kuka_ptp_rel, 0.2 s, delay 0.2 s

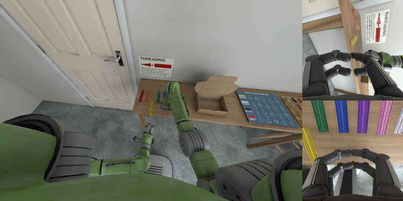R joints -18 -10 72 34 140 116 -113, 511 -66 34, 3 -1 -100, 3 -100 1, 0, tips 18 -8 130, 18 5 130, -18 9 131, -18 -9 132. L joints -77 -35 7 105 76 88 65, 356 58 27, 97 0 -25, 25 -17 95, 0, tips 0 0 147, 18 -11 108, -18 -11 109, -18 11 109. Torso joints 714. Base. Camera 101 10 748, 54 7 -84, 13 -99 0

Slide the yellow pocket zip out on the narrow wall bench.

R: PTP_REL {A1 -5.70, A2 2.77, A3 -2.80, A4 -0.30, A5 0.03, A6 -0.36, A7 5.88}
L: PTP_REL {A1 -0.08, A2 -0.02, A3 0.00, A4 0.01, A5 -0.04, A6 0.10, A7 -0.01}
